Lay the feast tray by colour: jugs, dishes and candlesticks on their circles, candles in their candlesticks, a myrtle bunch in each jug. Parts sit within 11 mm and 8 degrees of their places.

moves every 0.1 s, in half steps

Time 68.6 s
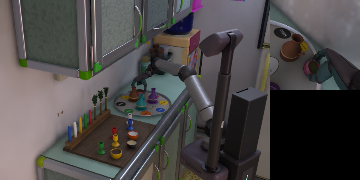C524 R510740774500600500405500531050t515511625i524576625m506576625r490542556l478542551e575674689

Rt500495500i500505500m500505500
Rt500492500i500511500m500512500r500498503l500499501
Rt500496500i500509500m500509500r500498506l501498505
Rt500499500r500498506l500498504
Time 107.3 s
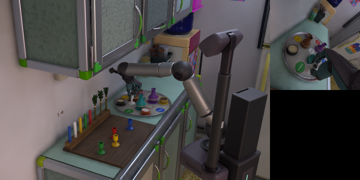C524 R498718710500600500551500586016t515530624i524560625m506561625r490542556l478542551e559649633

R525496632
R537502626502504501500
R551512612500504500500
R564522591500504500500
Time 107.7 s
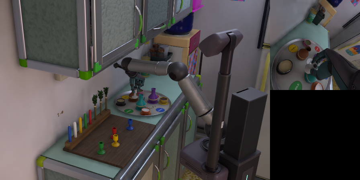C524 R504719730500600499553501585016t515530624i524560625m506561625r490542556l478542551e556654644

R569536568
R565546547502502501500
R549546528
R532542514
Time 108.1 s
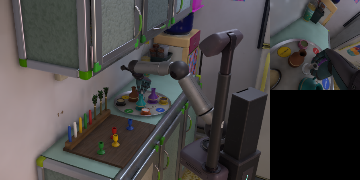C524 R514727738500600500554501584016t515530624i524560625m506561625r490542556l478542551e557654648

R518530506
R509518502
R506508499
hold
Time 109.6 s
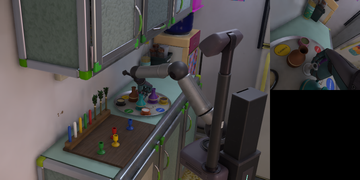C524 R516734739499600502554499584018t515528624i524561626m506562625r490542556l478542551e557654648

Rt500493500i500511500m500509500r500499502l500499501
R503500500t500491500i500512500m500510500r501497503
Rt500495500i500509500r500499506l501498505
Ri500503500r500499504l501499504
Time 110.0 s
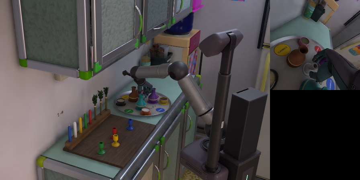C524 R516734739499600502554499584037t515520624i524573626m506572625r490540559l478540553e556654648

Rm501501500r500500503
R503488500r500500502l501499503
R501476498r500500502
R496452495r500500502l501499503
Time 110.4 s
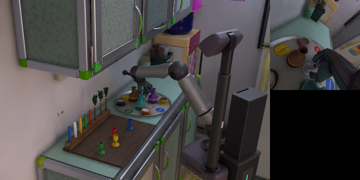C524 R516733739499600502554499584037t515520624i524573626m507573625r490540563l479539557e557654648

R487430490r500500502l500500502
R475420476500498500500r500500502
R464424458500496500500r500500502
R461440430500492500500
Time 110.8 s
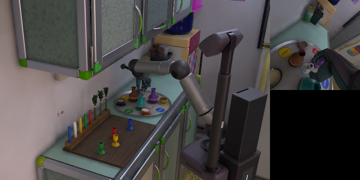C524 R512722736499600502554499584037t515520624i524573626m507573625r490540565l479539559e558652645

R463454404500490500500t500499500i500501500m500501500
R472472383498486499500
R476484371498484499500
R482496365498482499500
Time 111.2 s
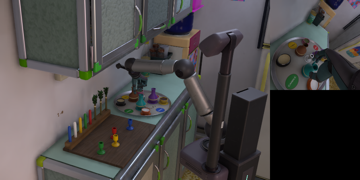C524 R506716718499600501548499588039t514520624i524574626m507574625r490540566l479539559e563647636

R483504361498482499500
R485510362498480499500
R485512362498480499500
R483516364498480499500
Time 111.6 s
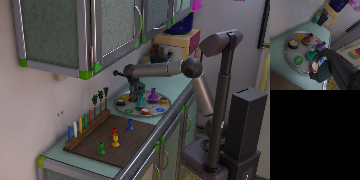C524 R502717695499600501537499593039t514520624i524574626m507574625r490540566l479539559e570642626

R483516364498482499500
R483518364498484499500
R485516368498484499500
R487516382498486499500
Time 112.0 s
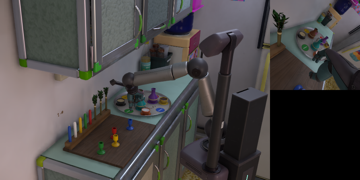C524 R499720675500600501529500596039t514520624i524574626m507574625r490540566l479539559e575640621

R489514399500490500500
R493512424500494500500
R495510444
R498508466
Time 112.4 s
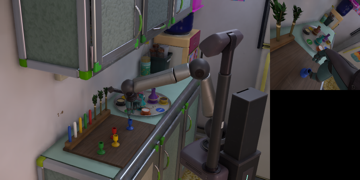C524 R497722658500600501523499597039t514520624i524574626m507574625r490540566l479539559e576640618

R500506480
R502502491
hold
hold
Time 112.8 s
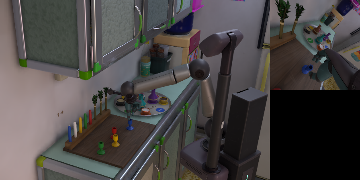C524 R497723655500600500523500597039t514520624i524574626m507574625r490540566l479539559e575640617

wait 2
R503502500
R503514500497498500500
R503526500
R503538500
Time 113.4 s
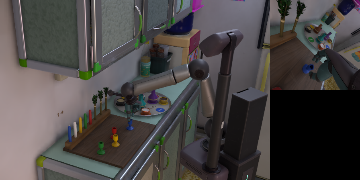C524 R497726655500600499522501597039t514520624i524574626m507574625r490540566l479539559e575640617

R503540500t501510500i500490500m500491500
R503534500t501512500i500487500m500488500
R503522500t500505500i500494500m500495500
Rt500504500i500493500m500495500
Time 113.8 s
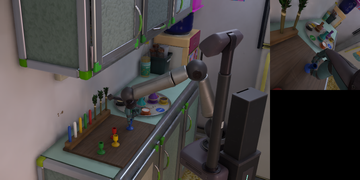C524 R497731655500600499522501597021t515528624i524564626m507565625r490540566l479539559e573641617

Rt500503500i500498500m499500500
hold
Rt500500499i499497499m500499500
Rt500504499i499495499m500497499r500500499
Rt500505499i499494499m500496499r500500497l500501498
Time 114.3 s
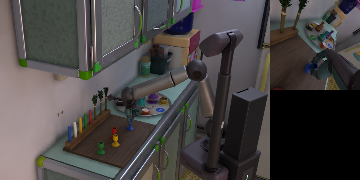C524 R497732655500600499522501597018t515529624i524562626m506563625r490540566l479539559e573641617

Rl501500497
Rt501507498i499495498m500497499r500500497
Rt501508498i499494498m500497499r500500497l501500498
Rt501509498m500496499r500500497l500500498
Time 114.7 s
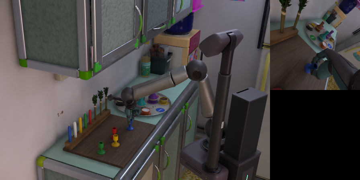C524 R497732655500600499522501597016t515530624i524560626m506562625r490540562l479539556e573641617

Rt501509498r500500497l500500498
Rr500500497l500501498
Rl501501498
hold
R502490501r500501498l500501498
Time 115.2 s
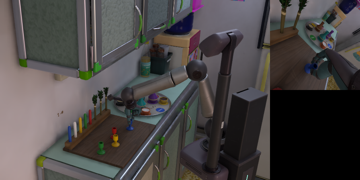C524 R497732655500600499522501597016t515530624i524560626m506562625r490540559l479540553e573641617

R503478502
R511462511
R523448525r499501499l500501499
R542446547500498500500
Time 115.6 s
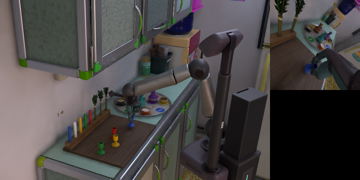C524 R499726657500600499522501598016t515530624i524560626m506562625r490541557l478541551e575640618

R559452568500496500500t501511497i499493498m500496498r500501499
R573468586500494500500t501512497m500495498r500502499
R581480595502492501500
R586490601502490501500
